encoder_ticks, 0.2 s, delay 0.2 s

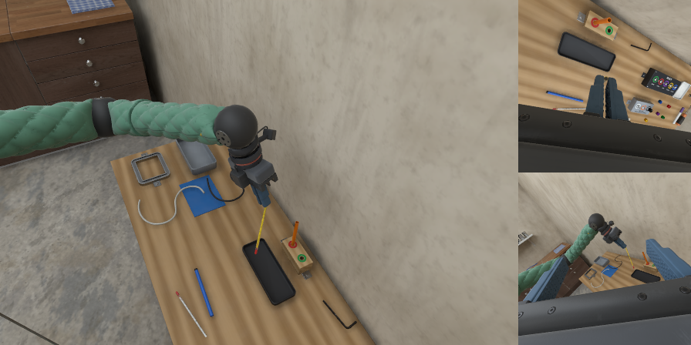R joints 15 36 36 141 -80 77 8, 509 -368 553, 61 79 -7, 75 -60 -28, 110. L joints 62 28 -56 105 -115 95 -103, 792 3 288, 20 -27 -94, 19 -93 31, 5. Torso joints 757. Camera 520 -444 956, 34 58 -74, 88 -46 3
2215,2453,2460,3649,1141,2926,2139,110,2756,2361,1414,3240,743,3125,874,5,757

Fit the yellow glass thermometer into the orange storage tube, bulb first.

2215,2453,2460,3649,1141,2926,2139,110,2807,2359,1362,3241,665,3099,744,6,757
